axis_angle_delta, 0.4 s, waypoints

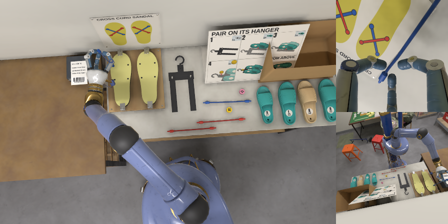R 781 122 969, 90 -44 1, 43 89 -12, 26, tips 0 -20 133, 18 10 133, -19 11 133. Base. Camera 230 20 2160, 16 -6 -98, -37 -93 -1

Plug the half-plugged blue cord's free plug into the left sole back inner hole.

position: 0.0 0.0 0.0; rotation: 0.99 0.09 0.05 0.8; gripper: 1.2; thumb: 0.0 0.6 0.0; index: -0.8 -0.5 0.0; middle: 0.7 -0.4 0.0
base: 0.0 0.0 0.0
